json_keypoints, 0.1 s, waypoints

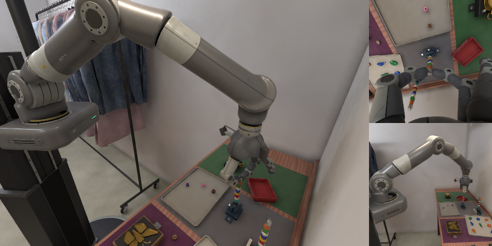R 739 -107 1035, 0 0 -100, 82 57 0, 8, tips 0 -19 157, 30 116 164, 0 13 159, -30 118 163. Base. Camera 588 -534 1431, -6 90 -42, 100 6 0
{"arm": {"points": [739.4, -107.3, 1154.7, 727.9, -115.2, 1034.7, 751.0, -99.0, 1034.7], "thumb": [0.0, -18.5, 156.9], "index": [30.3, 116.5, 163.6], "middle": [0.0, 13.0, 158.8], "ring": [-30.3, 117.5, 162.7]}, "base": [0.0, 0.0, 0.000]}

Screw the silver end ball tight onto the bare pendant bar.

{"arm": {"points": [739.5, -107.2, 1155.5, 729.6, -106.6, 1035.5, 749.5, -107.6, 1035.6], "thumb": [0.0, -10.4, 152.8], "index": [30.3, 106.9, 169.7], "middle": [0.0, -0.1, 151.8], "ring": [-30.3, 107.3, 169.3]}, "base": [-0.1, 0.0, 0.000]}
